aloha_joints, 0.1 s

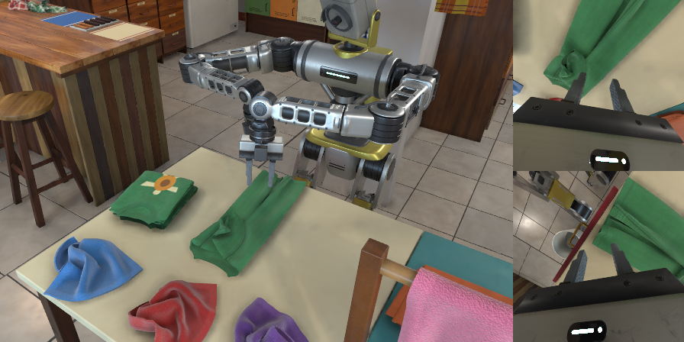R joints 76 56 -81 135 -89 87 -60, 280 -150 936, -13 14 -98, 66 75 2, 45. L joints 92 4 -88 78 -97 93 -76, 473 -41 981, 14 5 -99, -49 87 -3, 45. Torso joints 413. Base. Camera 1278 468 1659, -70 -45 -56, -55 84 1
[1.603, 0.064, -1.543, 1.365, -1.693, 1.615, -1.333, 0.41, 1.330, 0.969, -1.418, 2.354, -1.545, 1.525, -1.050, 0.41, 0.413, 0.000, 0.000, 0.000]

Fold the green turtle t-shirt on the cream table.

[1.598, 0.148, -1.509, 1.482, -1.636, 1.650, -1.186, 0.41, 1.319, 1.020, -1.401, 2.348, -1.522, 1.501, -0.986, 0.41, 0.413, 0.000, 0.000, 0.000]
